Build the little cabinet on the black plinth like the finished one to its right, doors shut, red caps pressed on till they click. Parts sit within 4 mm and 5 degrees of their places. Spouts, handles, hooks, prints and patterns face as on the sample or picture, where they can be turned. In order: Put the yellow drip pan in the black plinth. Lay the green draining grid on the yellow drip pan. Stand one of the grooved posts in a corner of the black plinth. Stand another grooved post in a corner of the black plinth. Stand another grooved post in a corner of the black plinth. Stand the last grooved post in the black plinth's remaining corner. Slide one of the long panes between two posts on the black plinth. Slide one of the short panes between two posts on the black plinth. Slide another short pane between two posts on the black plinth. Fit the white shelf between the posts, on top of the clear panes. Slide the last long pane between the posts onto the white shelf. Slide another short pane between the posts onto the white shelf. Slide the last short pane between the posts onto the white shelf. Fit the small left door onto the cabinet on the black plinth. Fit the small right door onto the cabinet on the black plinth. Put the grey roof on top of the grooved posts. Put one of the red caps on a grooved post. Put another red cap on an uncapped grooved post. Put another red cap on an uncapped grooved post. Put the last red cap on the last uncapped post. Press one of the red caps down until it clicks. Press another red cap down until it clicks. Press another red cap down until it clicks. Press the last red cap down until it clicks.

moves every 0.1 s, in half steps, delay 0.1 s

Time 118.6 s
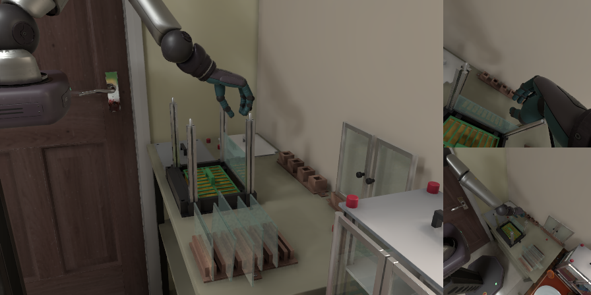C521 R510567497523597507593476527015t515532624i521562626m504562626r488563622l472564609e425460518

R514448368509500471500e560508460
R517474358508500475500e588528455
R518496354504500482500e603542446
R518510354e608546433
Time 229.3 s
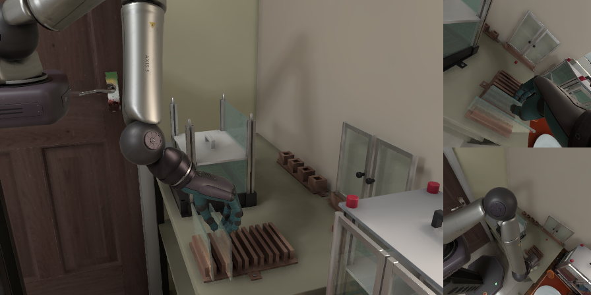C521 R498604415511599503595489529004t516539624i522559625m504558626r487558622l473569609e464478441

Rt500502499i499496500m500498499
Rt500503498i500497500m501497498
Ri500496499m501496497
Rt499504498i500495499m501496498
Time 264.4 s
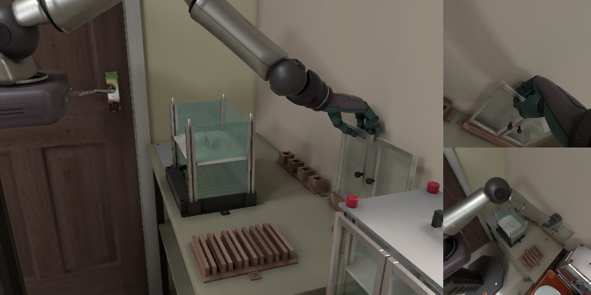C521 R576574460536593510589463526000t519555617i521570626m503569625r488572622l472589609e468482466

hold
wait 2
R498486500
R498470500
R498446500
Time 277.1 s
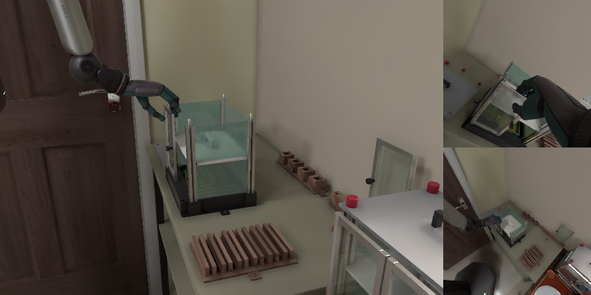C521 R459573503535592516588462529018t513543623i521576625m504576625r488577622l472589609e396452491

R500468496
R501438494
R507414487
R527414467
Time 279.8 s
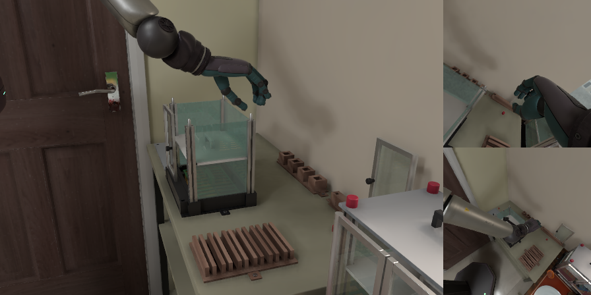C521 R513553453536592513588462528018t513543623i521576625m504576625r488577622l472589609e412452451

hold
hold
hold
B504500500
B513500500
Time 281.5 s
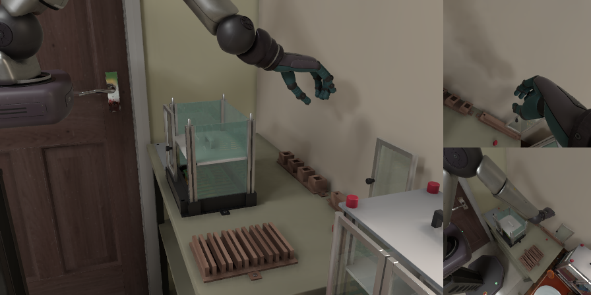C521 R549552464536592513588462528018t513543623i521576625m504576625r488577622l472589609e448451462

hold
hold
hold
hold
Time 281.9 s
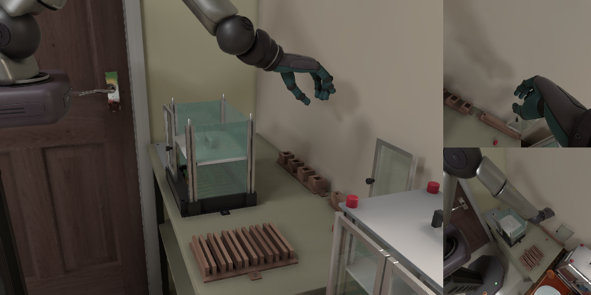C521 R550553464536593513588462528018t513543623i521576625m504576625r488577622l472589609e449452462

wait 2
R505500491
R516502482
R537504462
R555506447
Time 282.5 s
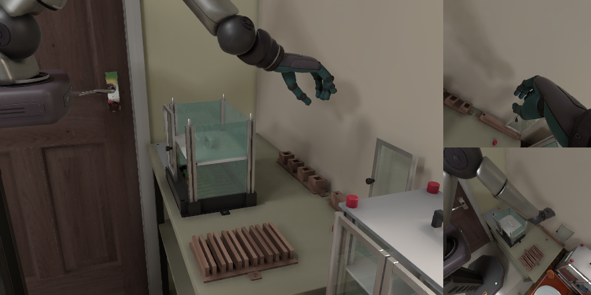C521 R550553463536592513588462527018t513543623i521576625m504576625r488577622l472589609e449453462

R573508427
R586510415498502500500
R594512409
R596512407
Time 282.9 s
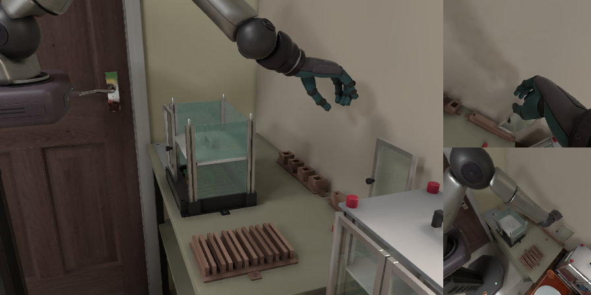C521 R561554454536593513588462528018t513543623i521576625m504576625r488577622l472589609e455460456

R596514407
R592516409
R579528422498502498500
R561542442
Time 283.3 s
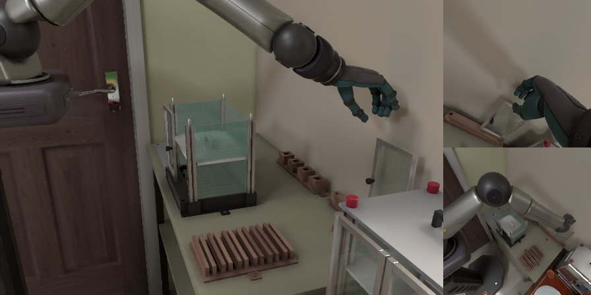C521 R577557439535593512589463527018t513543623i521576625m504576625r488577622l472589609e464474450

R537546464
R518540482
R505524493
R500512498
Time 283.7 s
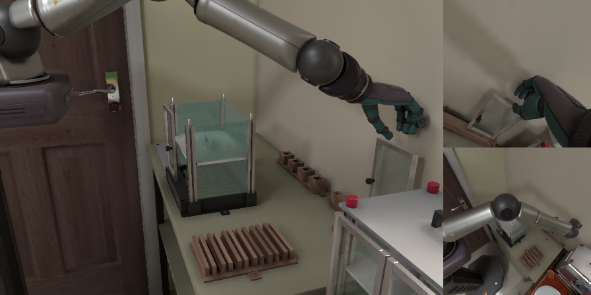C521 R585563431535593511589463527018t513543623i521576625m504576625r488577622l472589609e469488446

hold
hold
hold
hold
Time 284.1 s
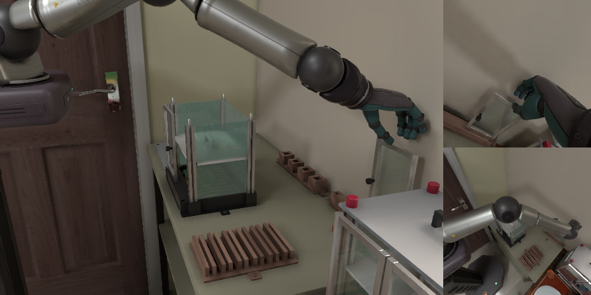C521 R585565431536593511589462527018t513543623i521576625m504576625r488577622l472589609e470489446

R498506502
R498516502
R498530502
R496538500
R496540500
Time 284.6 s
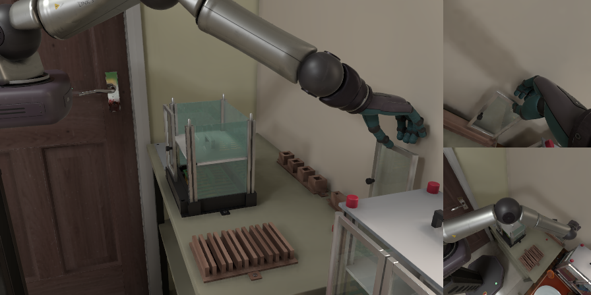C521 R585568431536593511589462527018t513543623i521576625m504576625r488577622l472589609e470491445

R496534500
R498520502
hold
hold
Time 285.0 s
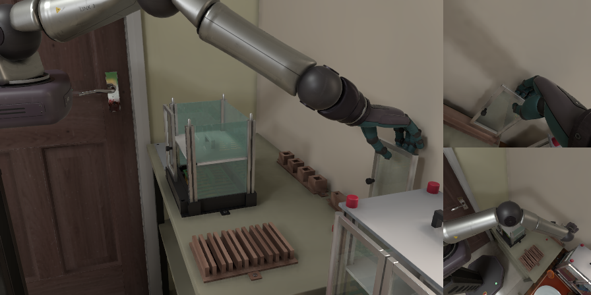C521 R585573431536593511589462527018t513543623i521576625m504576625r488577622l472589609e471494444

hold
R496498500
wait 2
Rt504515493i500494500m500493500r500495500
hold
Ri500494500
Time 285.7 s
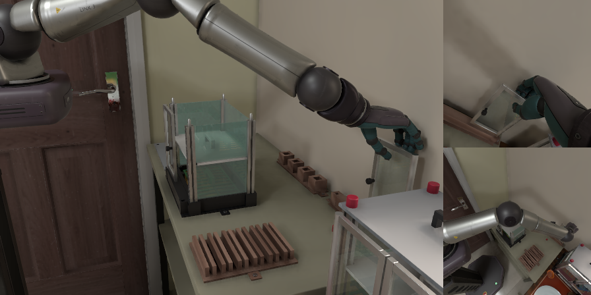C521 R585574431536593511589462527012t514547621i521575625m504575626r488576622l472589609e471495444

Rt502507496i500494500m500496499
Rt503510494m500494499
Rt503512493i500494500m499493498
Rt504513492i500493499m499492498
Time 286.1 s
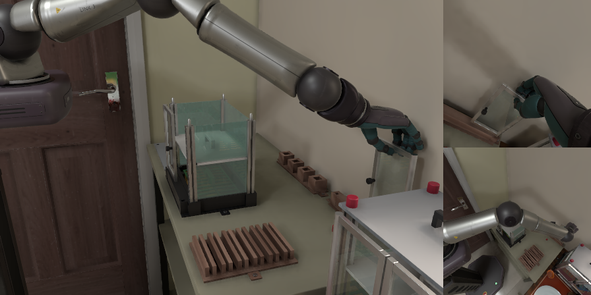C521 R585574431536593511589462527001t516554618i521571626m504570626r488573622l472589609e471495444

Rt504515492i500491499
Rt504516491i500489498
hold
hold
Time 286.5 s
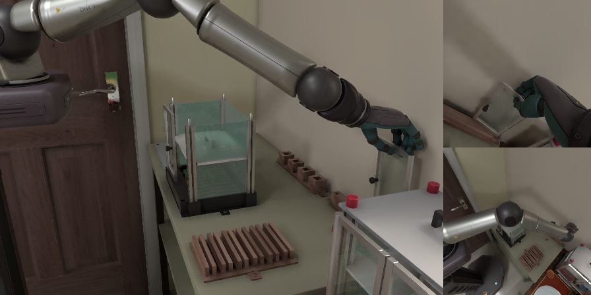C521 R585574431536593511589462527000t518556618i521571627m503568625r488572622l472589609e471495444

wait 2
R494496503
Rt500503497m501501500
Rt501505496m502502500
Rt501506495m503502500
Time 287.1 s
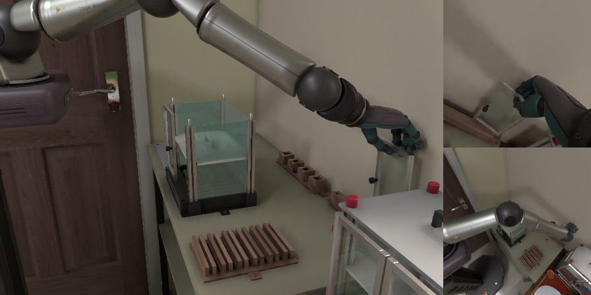C521 R585574431536593511589462527000t518554618i522570626m504569626r488572622l472589609e471494444

Rt502510493m502501499
Rt502513491m500499499
Rt503516490m498497499r500499500
R498490500
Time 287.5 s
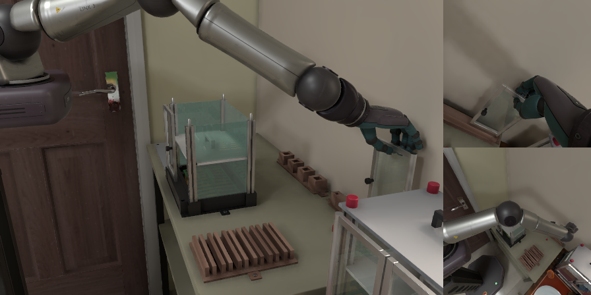C521 R585574431536593511589462527000t517554617i522569626m505571625r488573622l472589609e471494444

R498476500
R498452500
R496428502
R484412504
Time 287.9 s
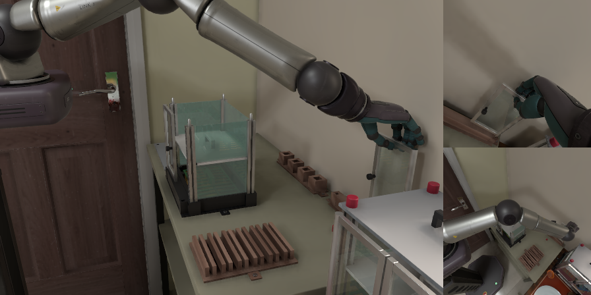C521 R585570431536593511589462527000t518555617i522570626m504570625r488572622l472589609e471493445

R467406507
R435422512
R400446522
R368470529
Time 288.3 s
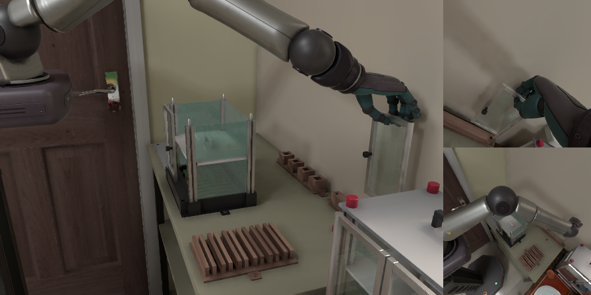C521 R580557432536593511589462527000t518555617i522570626m504570625r488572622l472589609e467481448

R350484532500500502500
R344492533
R342494533
R342494533
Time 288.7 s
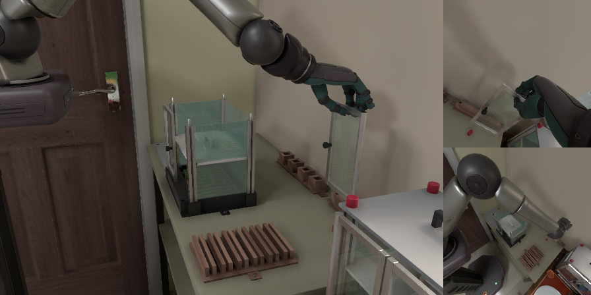C521 R557554437536593511589462526000t518555617i522570626m504570625r488572622l472589609e456462450

R342494533
R342494533
R342494533
R352504530
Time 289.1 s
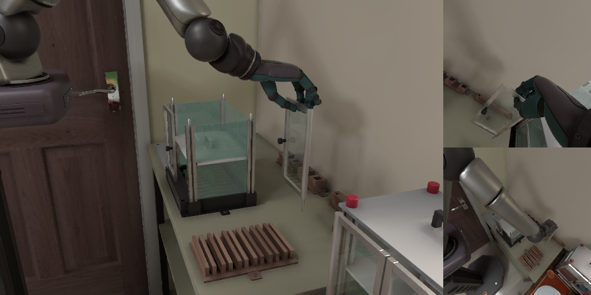C521 R533553442536593511589462527000t518555617i522570626m504570625r488572622l472589609e444449452

R372518526
R403534519
R441542512
R470536505
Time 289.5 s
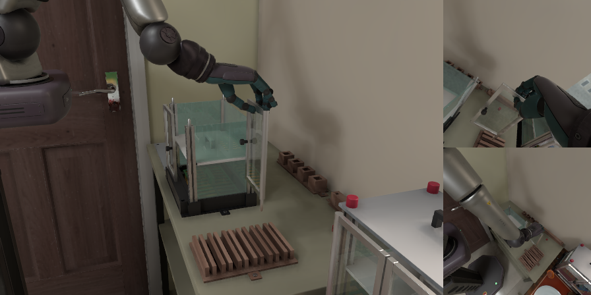C521 R514556446536593511589463527000t518555617i522570626m504570625r488572622l472589609e436442454

R486524501
hold
hold
R498498498
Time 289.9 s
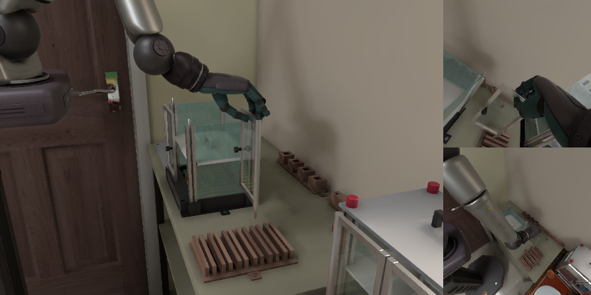C521 R511560446535593511589463527000t518555617i522570626m504570625r488572622l472589609e439444453

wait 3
R498498498
R500498498
hold
hold
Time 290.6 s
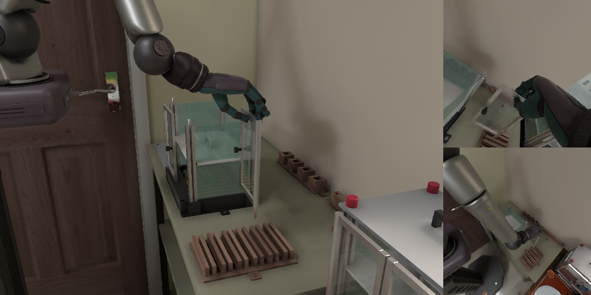C521 R511560446535593511589463527000t518555617i522570626m504570625r488572622l472589609e439444453

hold
B499500500
B491500500
B477500500
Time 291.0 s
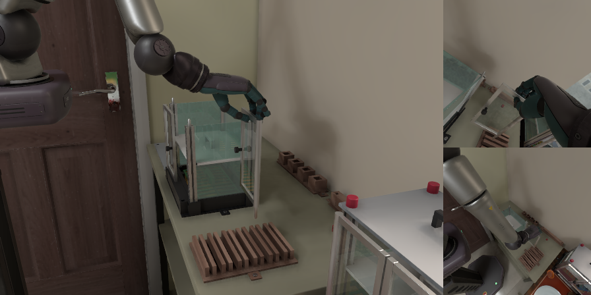C521 R512560446535593511589463527000t518555617i522570626m504570625r488572622l472589609e439444453

B461500500
B449500500
B442500500
B442500501
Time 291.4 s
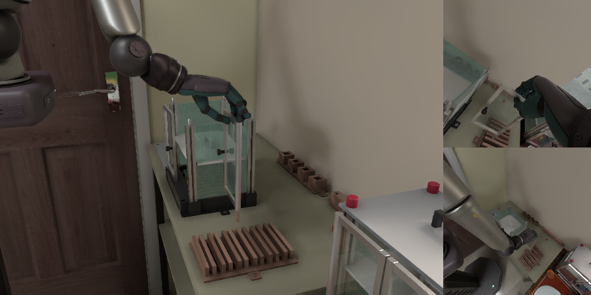C521 R498560442535593511589463527000t518555617i522570626m504570625r488572622l472589609e425444449

B448500501
B458500500
B472500500
R502502500 B488500500
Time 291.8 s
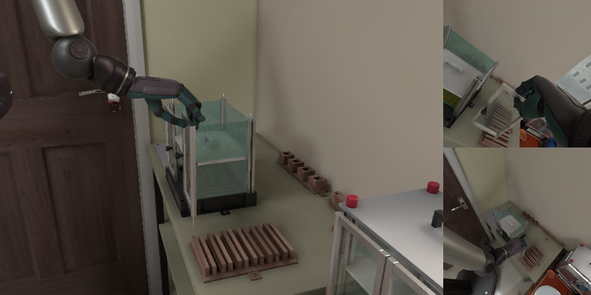C521 R477560435536593511589463527000t518555617i522570626m504570625r488572622l472589609e404444443

hold
hold
hold
hold
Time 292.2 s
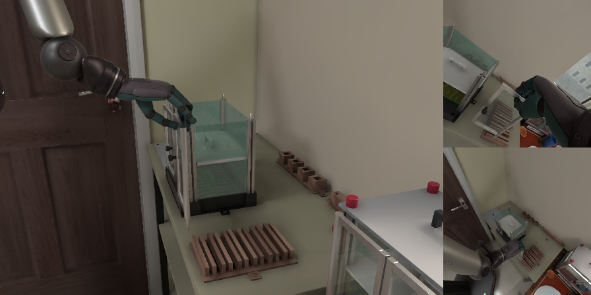C521 R475561435535593511589463527000t518556617i522570626m504570625r488572622l472589609e402444442

hold
hold
hold
hold
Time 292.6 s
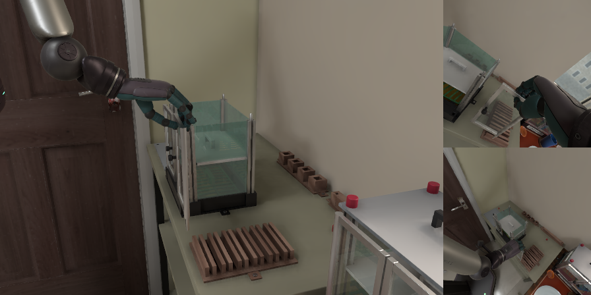C521 R474560434535593511589463527000t518556617i522570626m504570625r488572622l472589609e402444442

R496484502
R495470509
R491458531
R486456560500498500500
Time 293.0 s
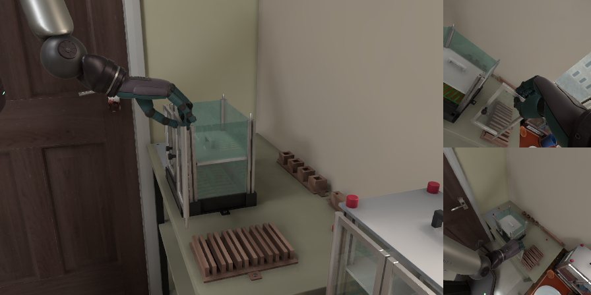C521 R474559435535593511589463527000t518556617i522570626m504570625r488572622l472589609e400443442

R479468598
R472486625502496500500
R467498644
R466508646502496498500
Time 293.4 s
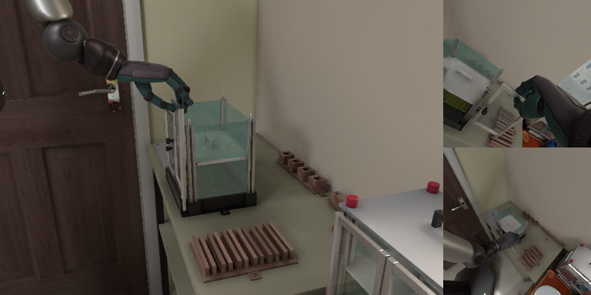C521 R472554447535593511589463528000t518556617i522570626m504570625r488572622l472589609e393438448

R469520634500496498500
R472534611500496498500
R481544574
R490542539
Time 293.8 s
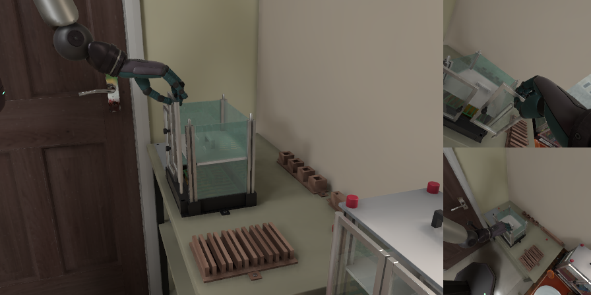C521 R467556469536593512588462529000t518556617i522570626m504570625r488572622l472589609e392438457

R493530515
R496516502
hold
hold
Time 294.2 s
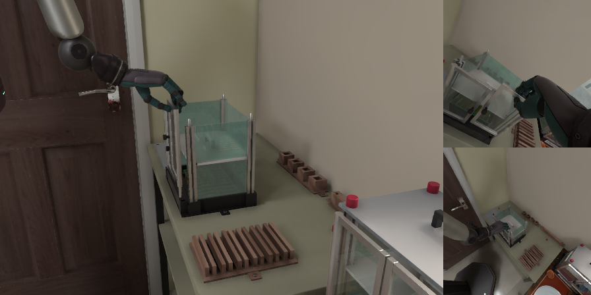C521 R466562474536593513588462530000t518556617i522570626m504570625r488572622l472589609e397442461

hold
hold
R502500502
R505502506500498502500
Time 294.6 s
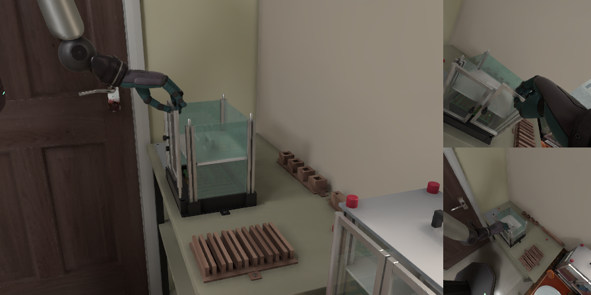C521 R466563474536593513588462530000t518556617i522570626m504570625r488572622l472589609e398442461

R507504509
R507502509
R505500508
R502500504
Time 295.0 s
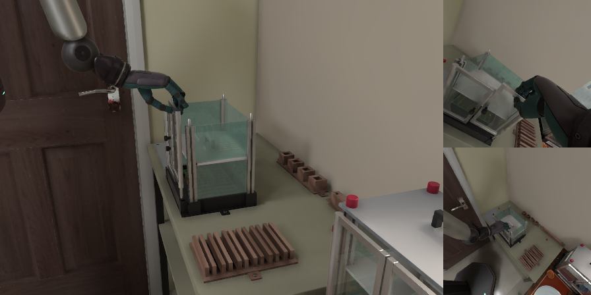C521 R467563476535593513588463531000t518556617i522570626m504570625r488572622l472589609e399442462

hold
hold
hold
R498498496502500498500
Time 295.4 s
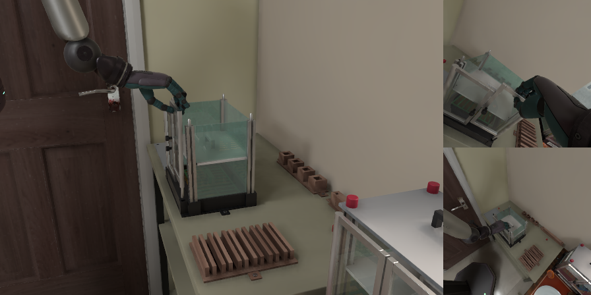C521 R468564476535593513588463531000t518556617i522570626m504570625r488572622l472589609e399443462

hold
R496500496
R498504498
R498510498
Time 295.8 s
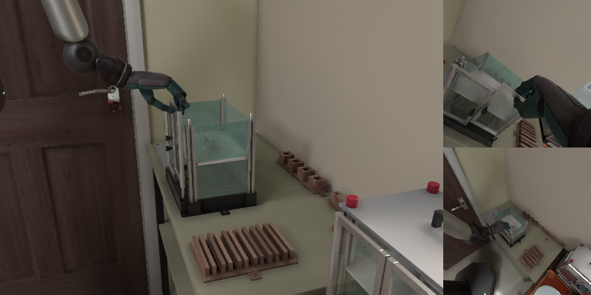C521 R468564476535593514587462530000t518556617i522570626m504570625r488572622l472589609e399443462

R498514498
R498516498
R498514498
R498510498
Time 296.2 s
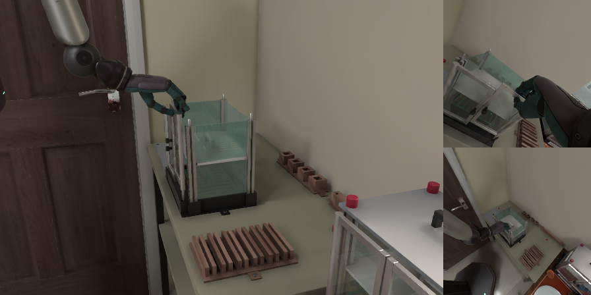C521 R467566476535593514587462530000t518556617i522570626m504570625r488572622l472589609e401445462

hold
hold
hold
R498508498
R498520498
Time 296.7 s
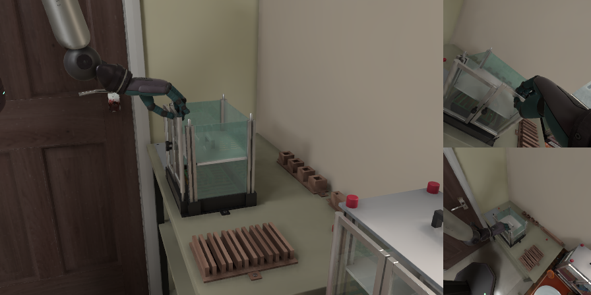C521 R467567476535592514587462530000t518556617i522570626m504570625r488572622l472589609e403446463

R498530498
R498532498
R498524498
hold
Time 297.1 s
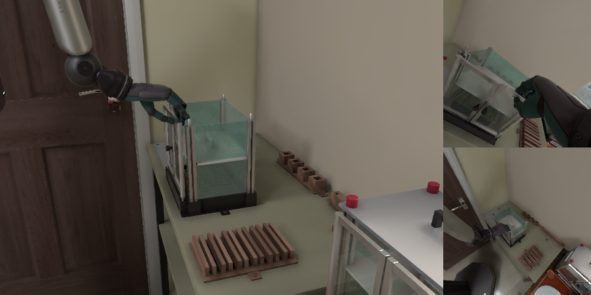C521 R467571476535593514587462530000t518556617i522570626m504570625r488572622l472589609e406449463

hold
hold
hold
Rt495479508i500507500m500507500r500507500
Rt494475509r500508500
